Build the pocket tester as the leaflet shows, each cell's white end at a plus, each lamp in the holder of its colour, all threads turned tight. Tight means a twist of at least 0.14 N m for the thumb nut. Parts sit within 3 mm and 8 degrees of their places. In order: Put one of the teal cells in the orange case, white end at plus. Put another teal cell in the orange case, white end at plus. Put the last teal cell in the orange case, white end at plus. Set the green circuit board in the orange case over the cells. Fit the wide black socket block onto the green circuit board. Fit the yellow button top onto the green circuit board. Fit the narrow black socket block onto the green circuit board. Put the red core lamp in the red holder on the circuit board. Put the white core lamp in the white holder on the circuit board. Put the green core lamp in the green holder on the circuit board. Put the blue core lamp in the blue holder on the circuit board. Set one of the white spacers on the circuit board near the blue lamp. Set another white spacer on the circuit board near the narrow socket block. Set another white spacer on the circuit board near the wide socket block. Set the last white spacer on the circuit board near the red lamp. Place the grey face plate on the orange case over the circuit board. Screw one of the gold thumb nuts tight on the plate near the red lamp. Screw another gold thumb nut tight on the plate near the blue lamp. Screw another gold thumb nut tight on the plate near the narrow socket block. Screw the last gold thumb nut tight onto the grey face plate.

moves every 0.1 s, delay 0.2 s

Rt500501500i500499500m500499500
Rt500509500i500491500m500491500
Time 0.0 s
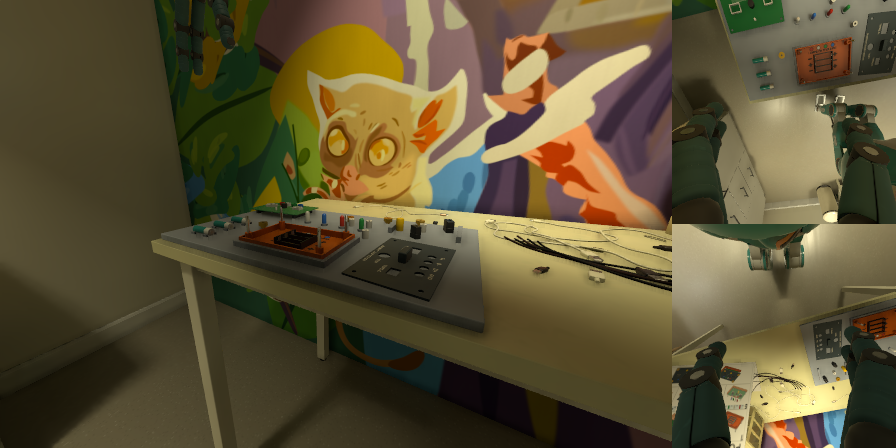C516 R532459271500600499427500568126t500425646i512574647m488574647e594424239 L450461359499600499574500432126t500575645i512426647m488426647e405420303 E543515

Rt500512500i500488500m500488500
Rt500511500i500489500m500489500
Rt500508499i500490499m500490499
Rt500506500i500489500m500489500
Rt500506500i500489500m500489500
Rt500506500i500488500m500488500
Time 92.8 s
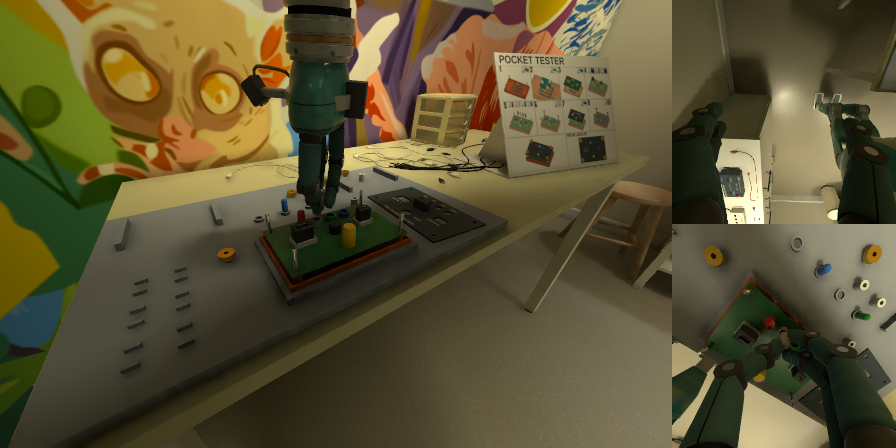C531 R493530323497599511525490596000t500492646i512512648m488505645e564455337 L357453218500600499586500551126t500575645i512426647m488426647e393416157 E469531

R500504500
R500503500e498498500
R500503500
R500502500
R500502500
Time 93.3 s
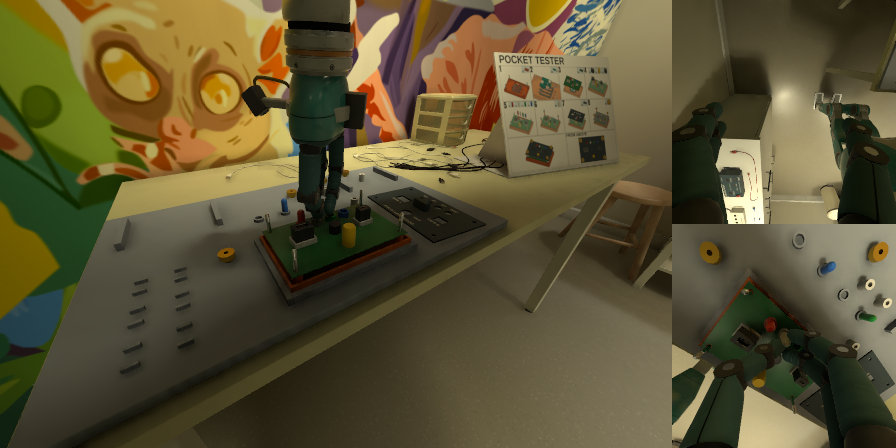C531 R492532323497599511525490596000t500492646i512512648m488505645e563455337 L357453218501600499586500551126t500575645i512426647m488426647e393416157 E469531

Rt500504499i500492497
hold
hold
R500501500
R500502500
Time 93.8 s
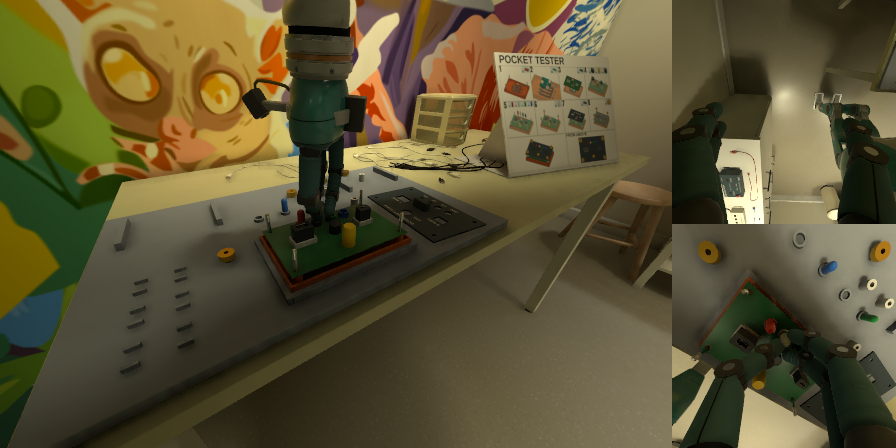C531 R492533323497599511525490596000t500492646i512511648m488505645e563456337 L357453218500600499586500551126t500575645i512426647m488426647e393416157 E469531

R500502500
Rt500503498i500494497
Rt500501499i500498499
Rt500499500i500501500m500501500
Rt500498500i500502500m500503500
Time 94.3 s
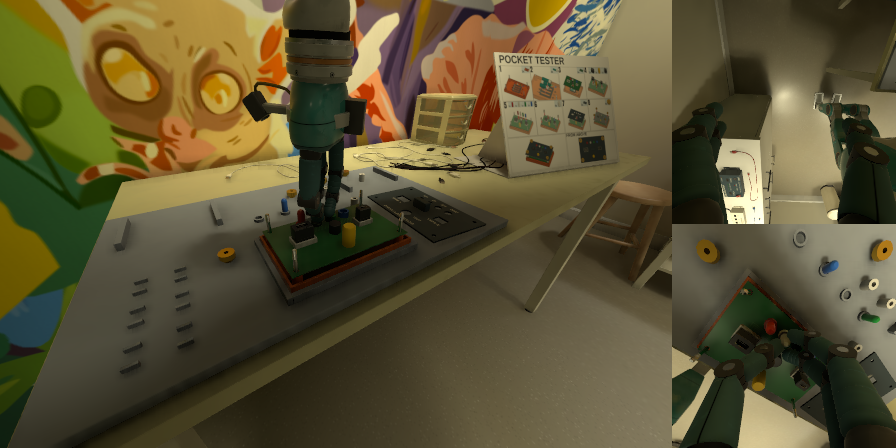C531 R492533323497599511525490596000t500491646i512512647m488505645e563456337 L357453218500600499586500551126t500575645i512426647m488426647e393416157 E469531

Rt500497500i500503500m500504500
Rt500496500i500504500m500505500
Rt500494500i500504500m500505501
Ri500500499m500505501
Rt500498499m500504501
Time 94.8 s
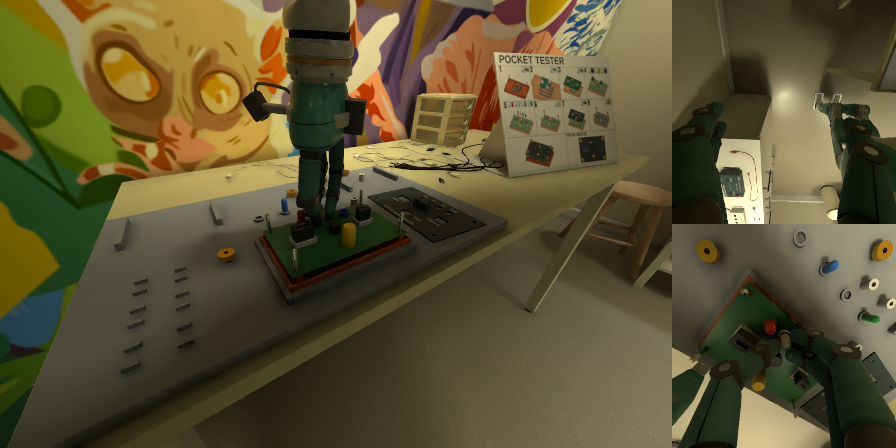C531 R492533323497599511525490596008t500487646i512516648m488509645e563456337 L357453218500600499586500551126t500575645i512426647m488426647e393416157 E469531

Rm500503501
hold
R500497500
R500492501
R501485503500498500500
R502481508500494499500t500498500i500501500m500502500
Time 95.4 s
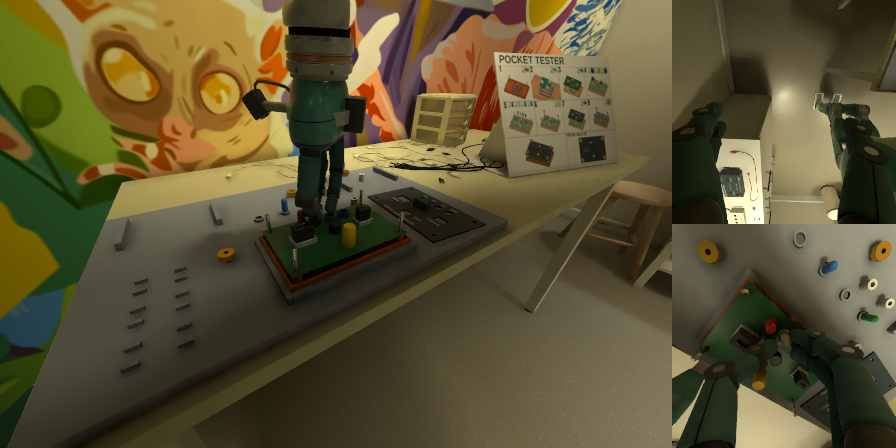C531 R492532323497599511525490596013t500485645i512515647m488514646e564455337 L357453218500600499586500551126t500575645i512426647m488426647e393416157 E469531

R503482520499485498500
R504487532497477497500
R505496541496472496500
R506504544496470496500
R506512543496470497500
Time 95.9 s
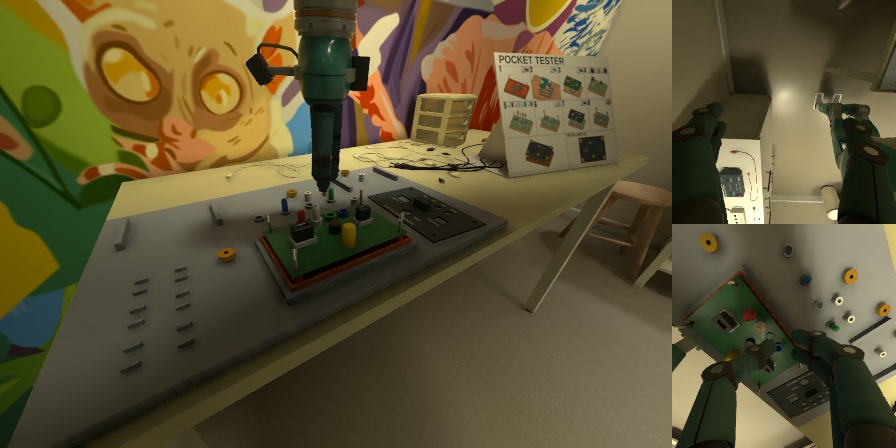C531 R495524336498600506492494599016t500483645i512516647m488516646e569451336 L357453218500600499586500551126t500575645i512426647m488426647e393416157 E469531

R505516539497472497500
R504517528498479498500
R502515517498487499500
R501512509499494499500
R500508503500497500500e496501501
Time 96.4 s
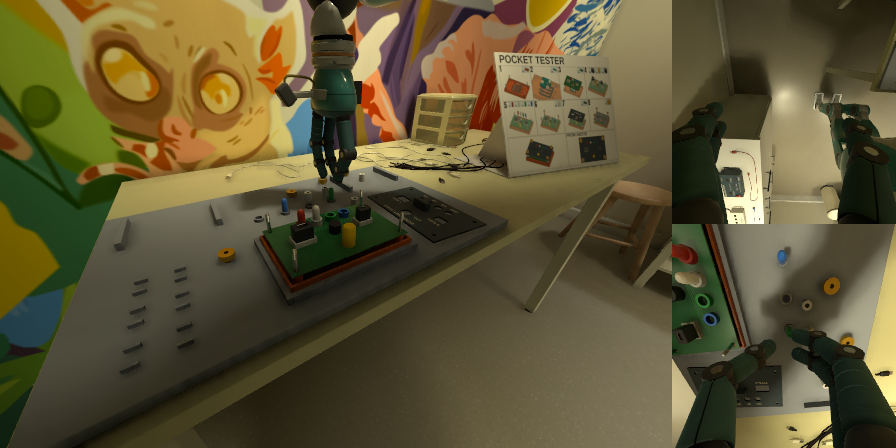C531 R497532354501600499451501587016t500483645i512516647m488516646e567456337 L357453218500600499586500551126t500575645i512426647m488426647e393416157 E469531

hold
R500500500
hold
hold
R500502500
R501505501
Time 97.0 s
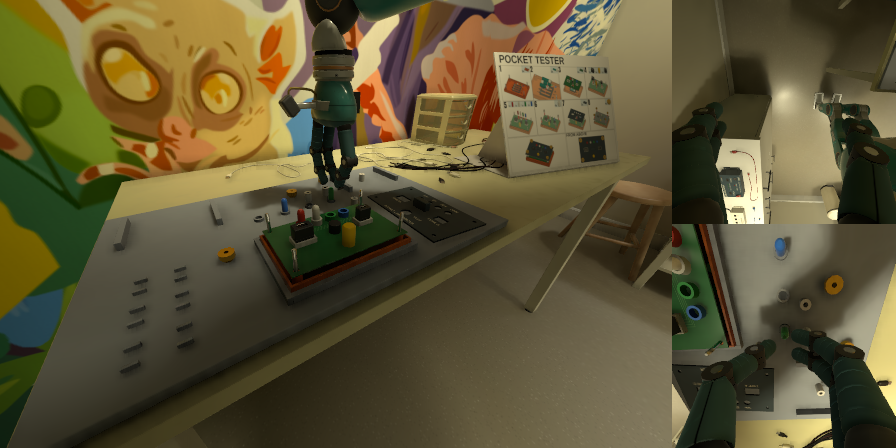C531 R497534355501600499449501586016t500483645i512516647m488516646e566456337 L357453218500600499586500551126t500575645i512426647m488426647e393416157 E469531

R501507501
R500508500501501500500
R500508500
R500507500
R500505500
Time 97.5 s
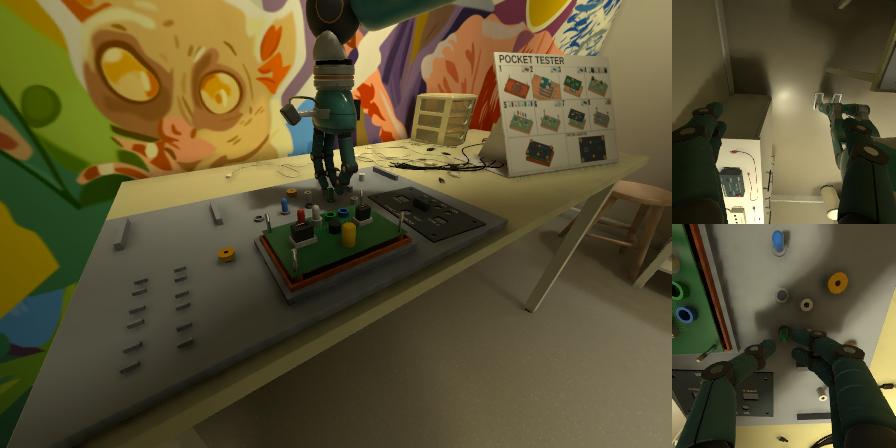C531 R497538355501600500449501586016t500483645i512516647m488516646e566457337 L357453218500600499586500551126t500575645i512426647m488426647e393416157 E469531

Rt500504500i500495500m500496500
Rt500505500
Ri500495500m500496500
Rt500505500i500494500m500495500
Rt500505500i500495500
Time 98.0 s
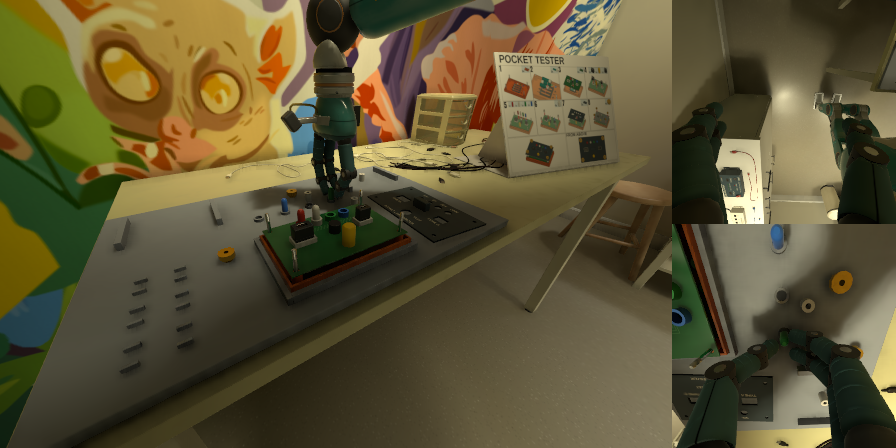C531 R497539355501600500449501586009t500486645i512512647m488513646e566458337 L357453218500600499586500551126t500575645i512426647m488426647e393416157 E469531

Rt500502500i500499500m500495500
Rt500499500m500495500
Rt500501500i500497499m500498500
Rt500505498i500494498m500499499
Rt500506498m500499499
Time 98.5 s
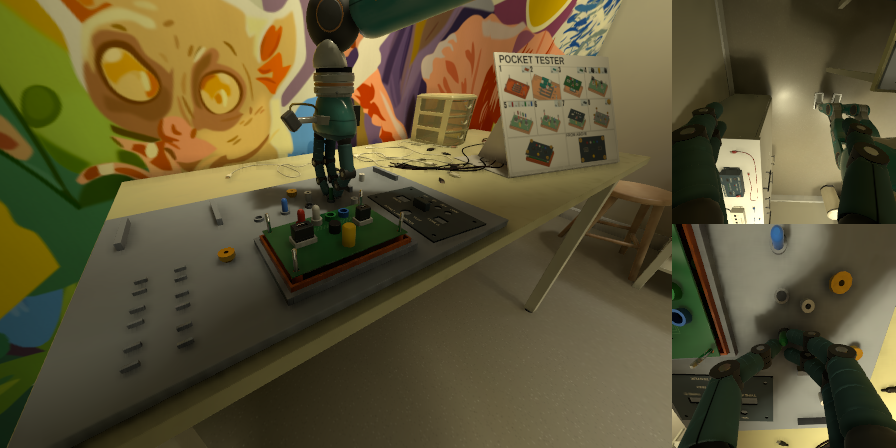C531 R497539355501600500449501586003t500488646i512511647m488506647e566458337 L357453218500600499586500551126t500575645i512426647m488426647e393416157 E469531

Rt500506498i500494498
R500499500
R500496500
R500491498
R500487494
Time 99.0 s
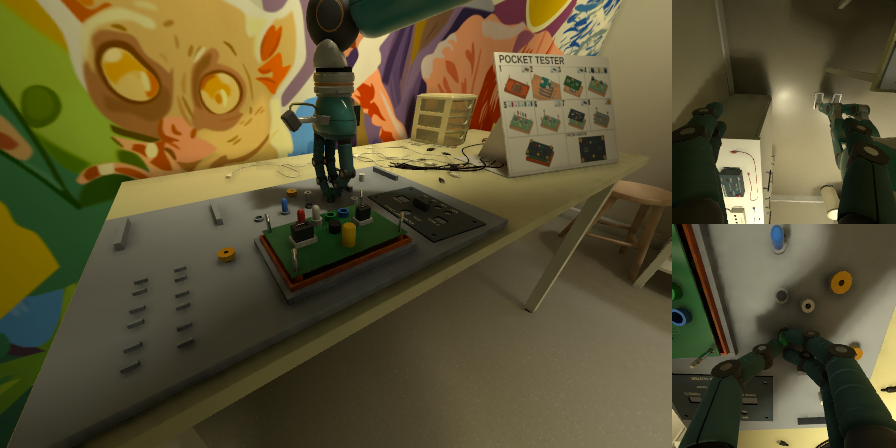C531 R497539355501600500449501586000t500491645i512510648m488506646e566458337 L357453218500600499586500551126t500575645i512426647m488426647e393416157 E469531

R500481483500500501500
R501476471500500502500
R501480458500500503500
R501487450500500503500
R501496457500500503500e507494497
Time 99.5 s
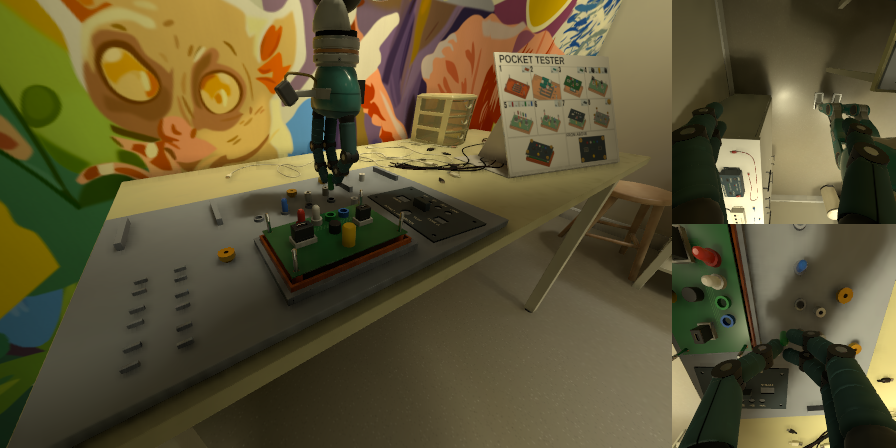C531 R497529345498600500449499586000t500491645i512510648m488506646e569454336 L357453218501600499586500551126t500575645i512426647m488426647e393416157 E469531

R501502471
R500506484
R500507492
R500503497
hold
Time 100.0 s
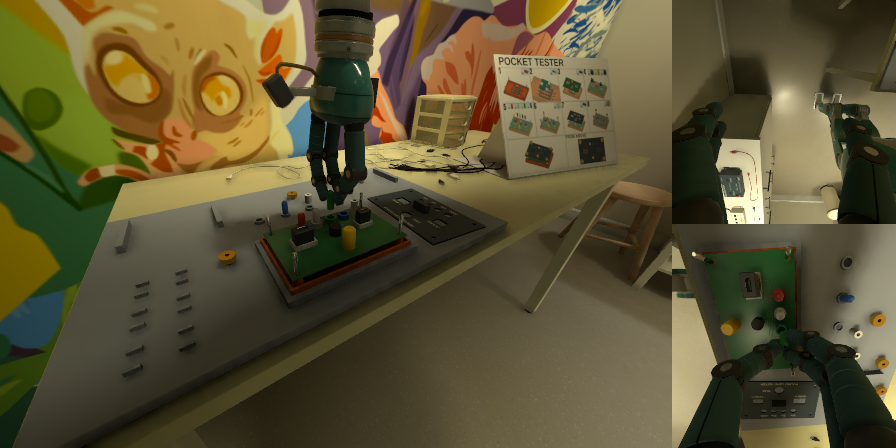C531 R498529328495600501449497586000t500491645i512510648m488505646e572453335 L357454218501600499586500551126t500575645i512426647m488426647e393416156 E469531

R500500500500499501500
hold
R500500500500500500500
R500500500
hold
R500502500
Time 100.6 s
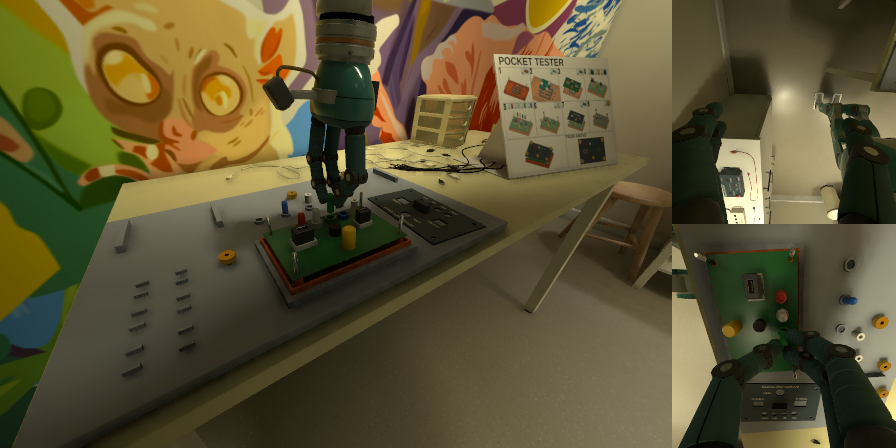C531 R498530327494600500449497586000t500491645i512510648m488505646e573453335 L357454218500600499586500551126t500575645i512426647m488426647e393416156 E469531

R500504501501500500500
R500505501
R500504500
R500503499
R500503500
R500503500
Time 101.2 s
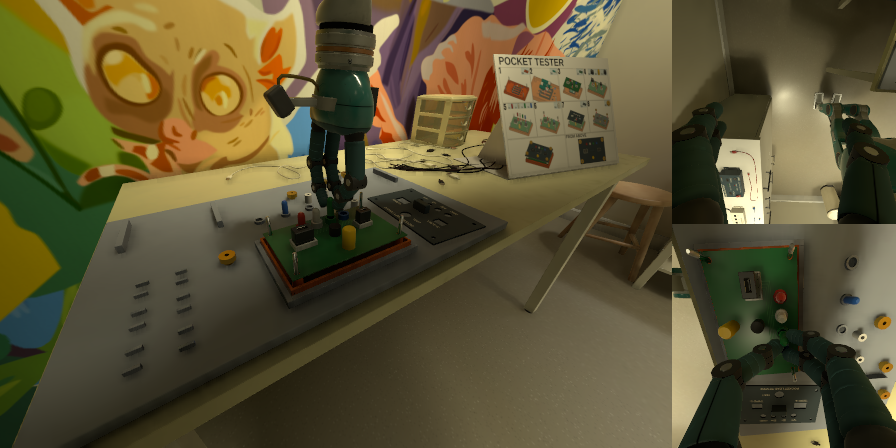C531 R498532327495600501449496586000t500491645i512510648m488505646e572454335 L357454218500600499586500551126t500575645i512426647m488426647e393416156 E469531

R500503500
Rt500502499m500501500
hold
hold
R500501500
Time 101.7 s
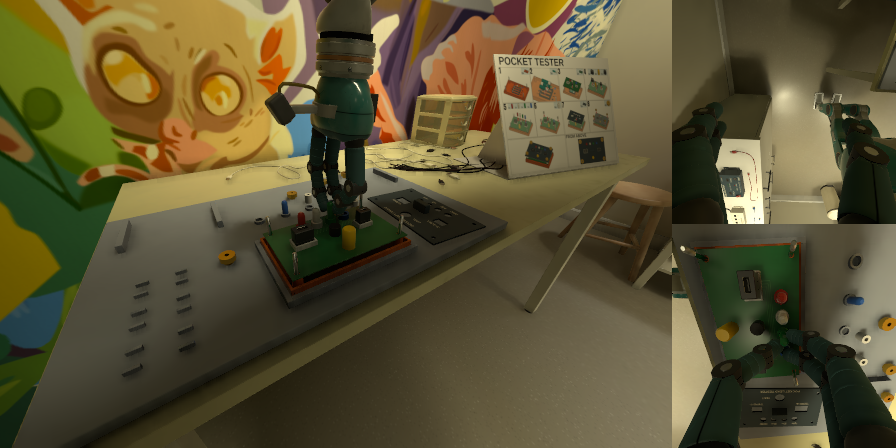C531 R498533327495600501449496586000t500491645i512510648m488506646e572455335 L357454218500600499586500551126t500575645i512426647m488426647e393416156 E469531

R500502500
R500502500
Ri500495498
Rt500501500i500498500
Rt500499500i500501500m500501500
